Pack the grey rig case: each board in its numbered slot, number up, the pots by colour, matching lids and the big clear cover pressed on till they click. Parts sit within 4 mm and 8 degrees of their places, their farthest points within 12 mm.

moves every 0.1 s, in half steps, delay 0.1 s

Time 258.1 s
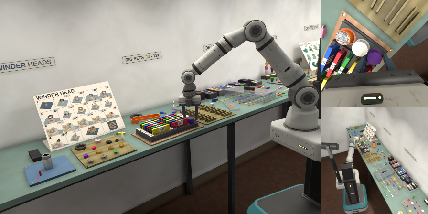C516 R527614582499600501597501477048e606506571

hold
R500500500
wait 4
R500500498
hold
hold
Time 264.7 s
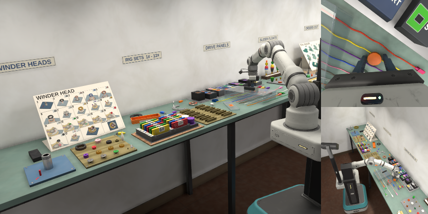C516 R663625740500600501532499595046e664538651

hold
hold
hold
R500478498
R500454498
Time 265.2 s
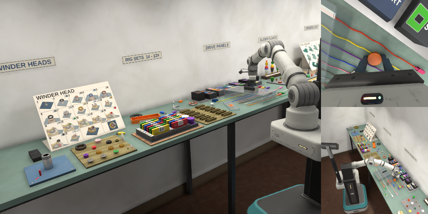C516 R663624740500600501532499595042e664538651

R498422498
R489404494
R462414475500508500500
R431444453500518500500
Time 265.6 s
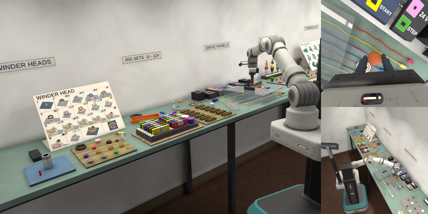C516 R661607739500600501532499595042e664533647

R413474441500522500500
R408492438500522500500
R406500436498524500500
R404500436498524502500
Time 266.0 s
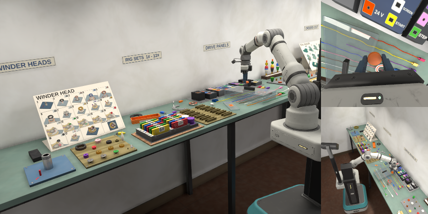C516 R643602727500600502547498588042e656520638

R404500436500522502500
R406500436500522500500
R406500436500522500500
R406500436498524502500
